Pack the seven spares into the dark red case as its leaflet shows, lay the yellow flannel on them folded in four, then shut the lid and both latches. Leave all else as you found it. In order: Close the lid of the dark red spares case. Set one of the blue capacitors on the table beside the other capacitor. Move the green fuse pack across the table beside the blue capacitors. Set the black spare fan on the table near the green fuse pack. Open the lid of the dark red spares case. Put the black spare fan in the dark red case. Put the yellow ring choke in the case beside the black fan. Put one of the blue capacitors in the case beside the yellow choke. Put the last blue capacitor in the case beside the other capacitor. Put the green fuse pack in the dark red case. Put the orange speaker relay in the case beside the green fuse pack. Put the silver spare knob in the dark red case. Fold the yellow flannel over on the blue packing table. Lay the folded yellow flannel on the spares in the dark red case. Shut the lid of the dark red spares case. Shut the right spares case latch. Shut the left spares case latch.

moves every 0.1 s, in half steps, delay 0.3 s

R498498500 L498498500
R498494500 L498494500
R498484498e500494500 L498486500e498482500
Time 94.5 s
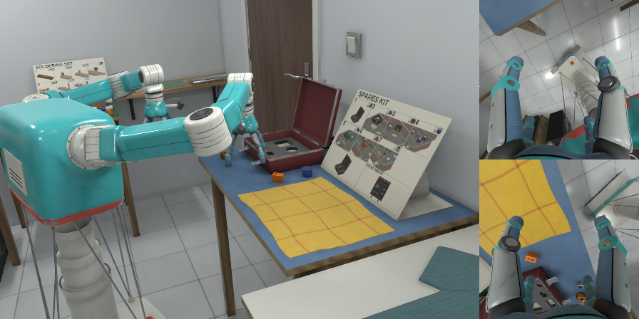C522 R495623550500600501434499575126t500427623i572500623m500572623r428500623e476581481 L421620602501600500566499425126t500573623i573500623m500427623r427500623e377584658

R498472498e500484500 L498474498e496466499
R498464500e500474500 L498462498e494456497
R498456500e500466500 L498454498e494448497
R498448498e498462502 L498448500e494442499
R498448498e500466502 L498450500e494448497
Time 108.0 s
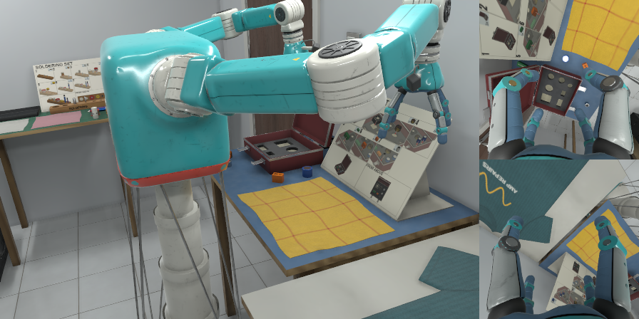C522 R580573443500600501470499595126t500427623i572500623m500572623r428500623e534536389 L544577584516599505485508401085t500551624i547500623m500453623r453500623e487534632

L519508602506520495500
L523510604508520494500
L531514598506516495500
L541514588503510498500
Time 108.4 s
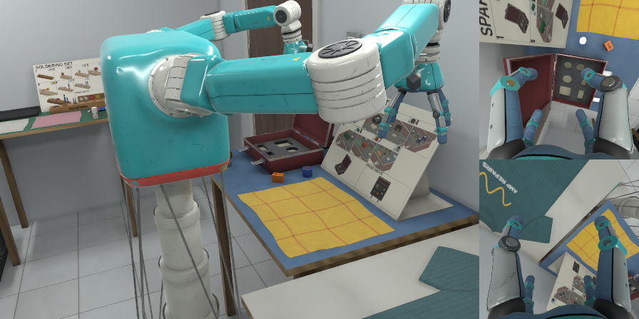C522 R580573443500600501470499595126t500427623i572500623m500572623r428500623e534536389 L547578607521598507469513406088t500551624i551500623m500450623r450500623e475535641

L547516567502504499500
L551516549
L546514530
L538510516502500499500
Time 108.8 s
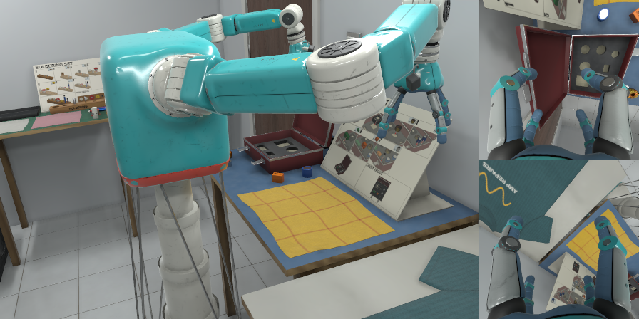C522 R580573443500600501470499595126t500427623i572500623m500572623r428500623e534536389 L555582628524597508460517410088t500551624i551500623m500450623r450500623e472538643

L521504507
hold
hold
hold
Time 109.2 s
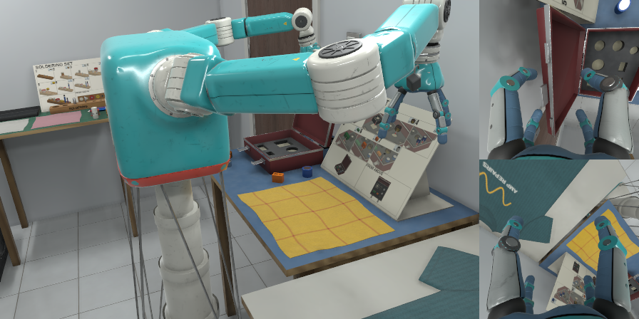C522 R580573443500600501470499595126t500427623i572500623m500572623r428500623e534536389 L565586634524597508460518410088t500551624i551500623m500450623r450500623e479540639

hold
hold
L496494498
hold
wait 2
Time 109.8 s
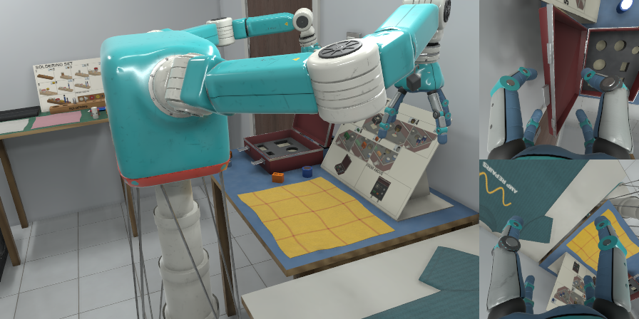C522 R580573443500600501470499595126t500427623i572500623m500572623r428500623e534536389 L565586634524597509460518410088t500551624i551500623m500450623r450500623e480540638

L508512504
L516528508
L517542509
L515548506
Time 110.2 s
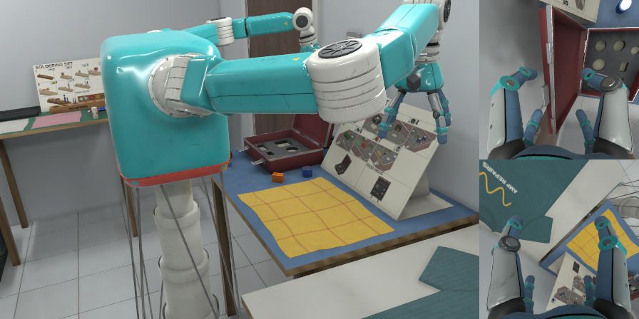C522 R580573443500600501470499595126t500427623i572500623m500572623r428500623e534536389 L565585634524597509460518410088t500551624i551500623m500450623r450500623e480540638

L508546504
L497536500t500495500i496500500m500504500r504500500
L475510491500500500500t500488500i488500500m500511500r511500500
L451486483500500503500t500492499m500511499r511500499
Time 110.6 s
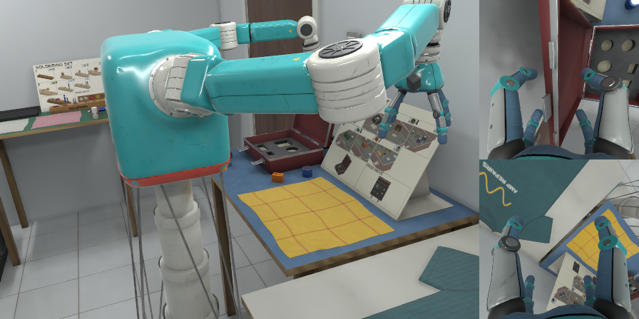C522 R580573443500600501470499595126t500427623i572500623m500572623r428500623e534536389 L569594636524597509460518410088t500551624i551500623m500450623r450500623e483544636

L427474476498500504500t500500499i498500500m500502500r502500500
L415474470498500504500t500497500i501500500m500497500r503500500
L410482466498500504500t500488498i484500497m500515497r515500497
L407496466498500504500t500477495i468500491m500532491r531500491
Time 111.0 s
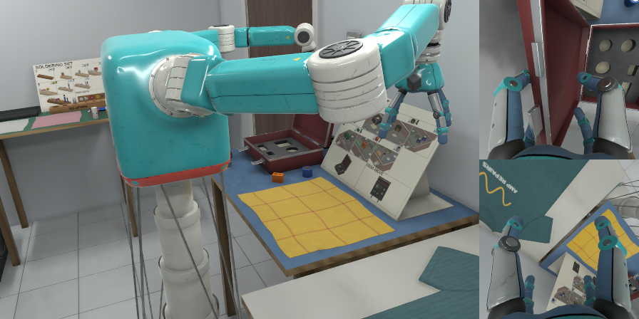C522 R580573443500600501470499595126t500427623i572500623m500572623r428500623e534536389 L564598634523597509460518410072t500542623i543500623m500457623r458500623e479546639

L407510466500500497500t500475491i463500485m500538485r535500485
L408522468503500488500t500508502i509500502m500491502r489500503
L410532466506500482500t500516504i521500505m500480505r480500505e422486521
L410538466506500482500t500517504i524500506m500477506r478500504e424490516
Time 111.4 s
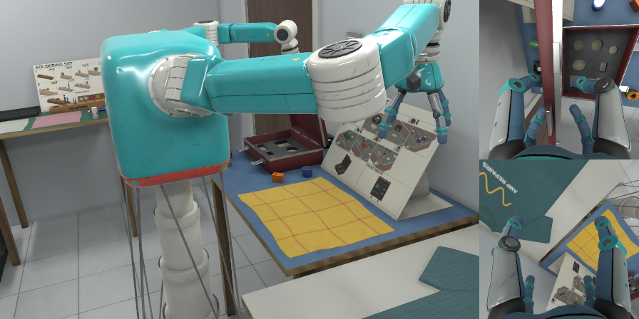C522 R580573443500600501470499595126t500427623i572500623m500572623r428500623e534536389 L545595628521597508459516410047t500531621i529500621m500470621r472500621e465542647

L417550469506500482500t500506501i511500502m500489502r489500501
L428560473506500482500t500501500i502500500m500498500r498500500
L440568476503502485500t500498500i497500500r502500500
L450576478503502488500m500502500
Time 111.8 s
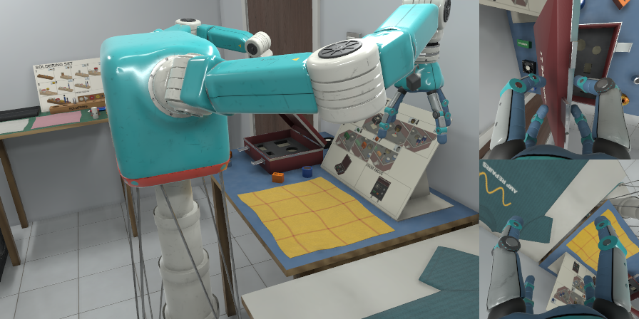C522 R579573443500600501469499595126t500427623i572500623m500572623r428500623e534536389 L527602621533594512462525411063t500539623i538500623m500463623r462500623e447540651

L460580485504500489500t500499500i498500500r503500500
L471580489504500489500r503500499
L482570494504500492500
L489558496504500492500
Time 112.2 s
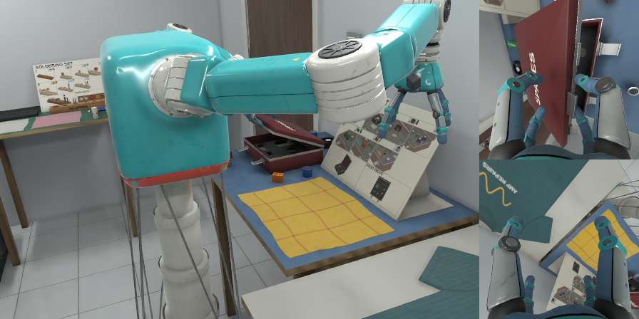C522 R580573443500600501470499595126t500427623i572500623m500572623r428500623e534536389 L514617616544589516465533412066t500539623i539500624m500460623r460500624e438546653

L493544498502500493500
L496532498r502500500
L499514498
L500502500502500499500
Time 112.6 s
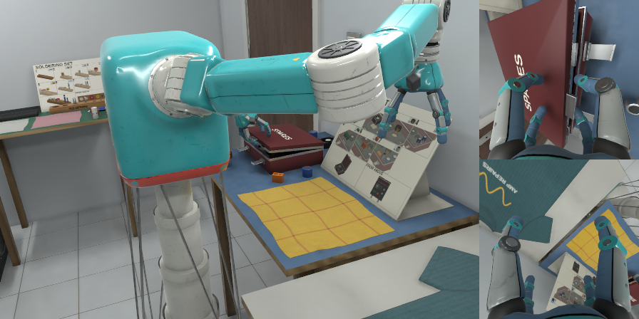C522 R580573443500600501470499595126t500427623i572500623m500572623r428500623e534536389 L509633614550585518468537413064t500539623i539500623m500461623r461500623e436557652

Lr501500500
Lr500500501
L497496500r499500500
L489494496
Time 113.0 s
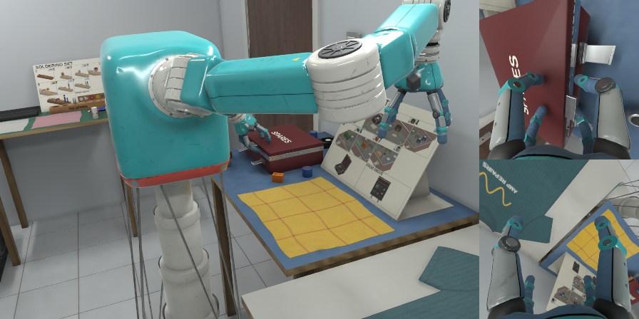C522 R580573443500600501470499595126t500427623i572500623m500572623r428500623e534536389 L509638614551584519469538413064t500539623i539500623m500461623r462500623e436561651

L479490493
L479476493
L485464494
L493460498
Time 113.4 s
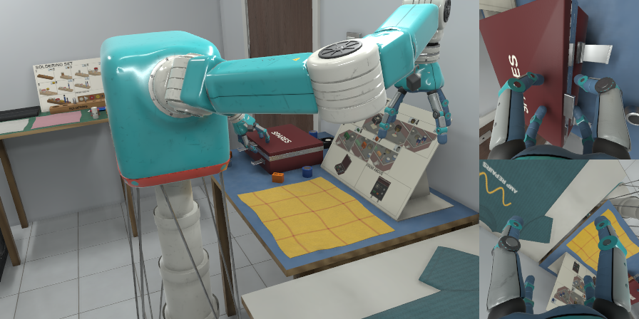C522 R580573443500600501470499595126t500427623i572500623m500572623r428500623e534536389 L507637614551584519469539413064t500539623i539500623m500461623r461500623e435561651

L500458500
L511444504499500506500
L526432507496500511500e518446504
L552436515494500518500e540450502
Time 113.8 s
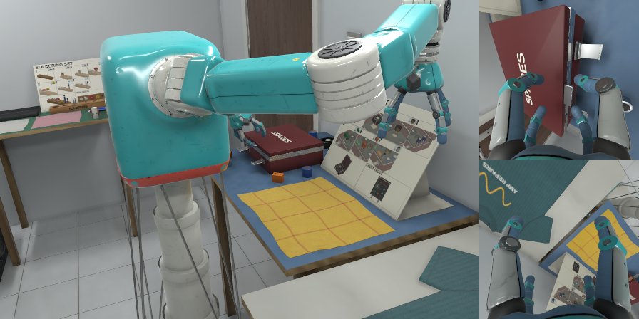C522 R580573443500600501470499595126t500427623i572500623m500572623r428500623e534536389 L505630613551584519469539413064t500539623i539500623m500461623r461500623e433557652

L574450523493500523500
L589466526490500526500
L595476527491500527500
L597484526491500527500
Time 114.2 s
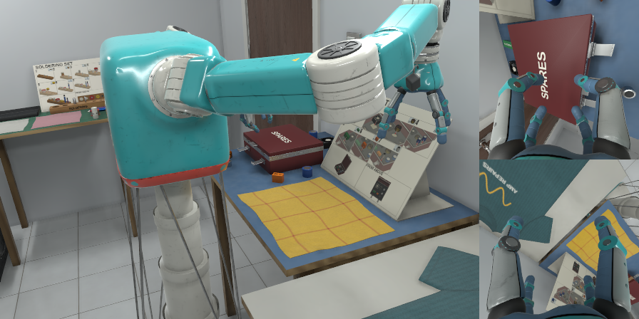C522 R579573443500600501469499595126t500427623i572500623m500572623r428500623e534537389 L513618615543589516465533412064t500539623i539500623m500461623r461500623e437547653

L597488526490500526500
L595488527491500525500
L588488525493500521500
L576490522496500514500
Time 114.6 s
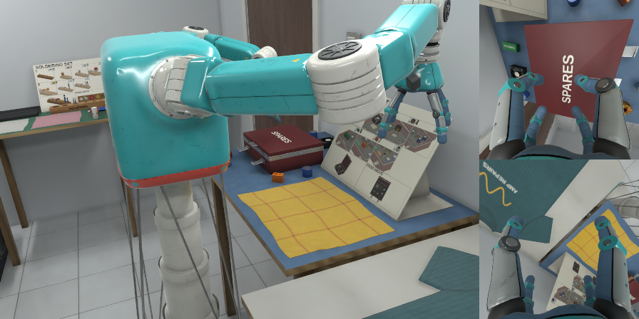C522 R580573443500600501470499595126t500427623i572500623m500572623r428500623e534537389 L534613621523597509460518410064t500539623i539500623m500461623r461500623e455547650

L562492520497500510500
L549494517
L538494513
L519496508
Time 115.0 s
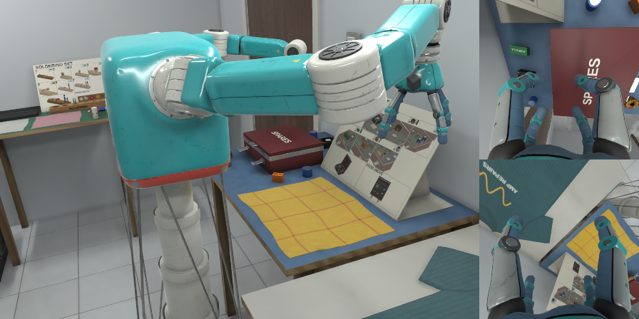C522 R580573443500600501470499595126t500427623i572500623m500572623r428500623e534537389 L551612626509600504457507410064t500539623i539500623m500461623r461500623e474550642

hold
L498496501
hold
L498498501
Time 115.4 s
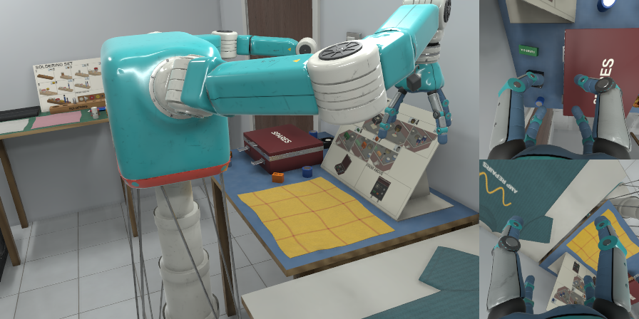C522 R580573443500600501470499595126t500427623i572500623m500572623r428500623e534537389 L558611628508600503457506410064t500539623i539500623m500461623r461500623e482551636

L495508507
L490518516
L480514539
L471502561
L464492571503498500500
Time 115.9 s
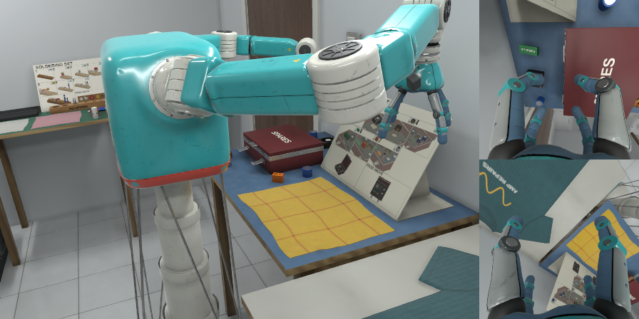C522 R580573443500600501470499595126t500427623i572500623m500572623r428500623e534537389 L558612628508600503457506410064t500539623i539500623m500461623r461500623e482551637

L464488574
L468486566501500502500
L473488557
L479488544
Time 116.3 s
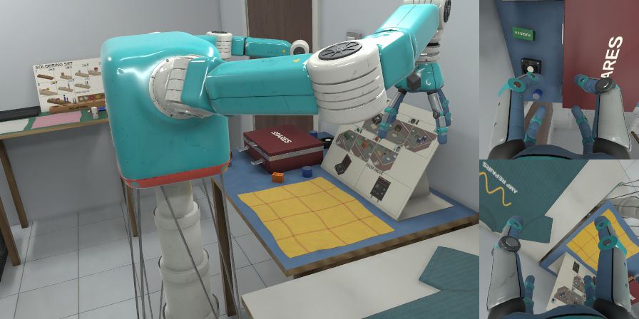C522 R580573443500600501469499595126t500427623i572500623m500572623r428500623e534537389 L553614640508600504458507409064t500539623i539500623m500461623r461500623e476551641

L483490534
L489494519
hold
hold
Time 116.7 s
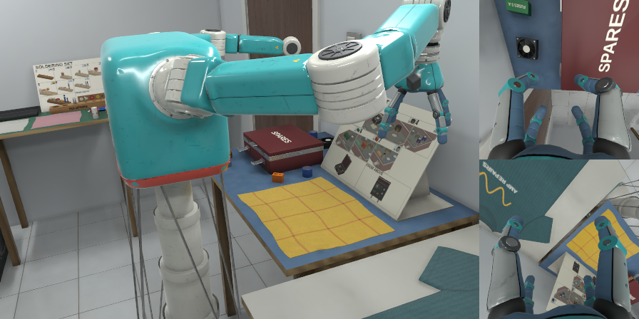C522 R580573443500600501470499595126t500427623i572500623m500572623r428500623e534537389 L547612653507600505458507410064t500539623i539500623m500461623r461500623e471550644

hold
L497496500
R496496498 L496496501 B500500498
R495496494 L492496503 B500500495
R495498491500502500500 L491498502500498500500 B500500492
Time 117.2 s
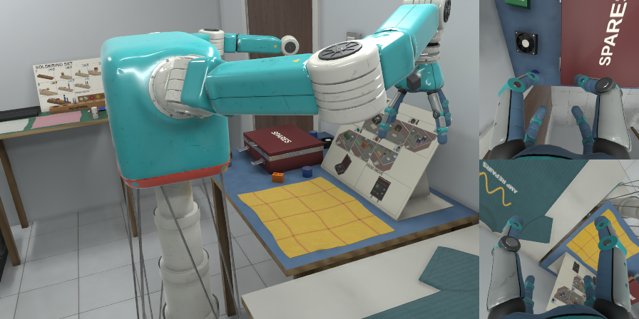C522 R580573443500600501470499595126t500427623i572500623m500572623r428500623e534537389 L546611655507600505458507410064t500539623i539500623m500461623r461500623e470550644

R493498488 L490498503 B500500489
R489496486500502500500 L487496506500498500500 B500500486
R490496488500504500500 L481496508500498500500 B500499484
R493498488 L476498512500496500500 B500498483
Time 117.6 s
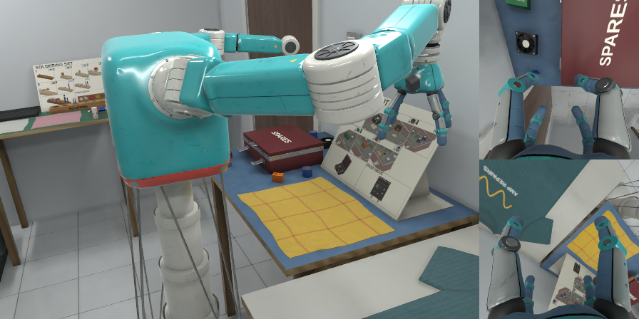C522 R579573441500600501471499596126t500427623i572500623m500572623r428500623e533537388 L546611655507600505458507410064t500539623i539500623m500461623r461500623e470549645

R494498490 L472498516500494500500 B500498482
R495498491 L466496519500494500500 B500497481
R496498493500502500500 L462496521500492500500 B500496480
R496496490 L460496521500492500500 B500495478
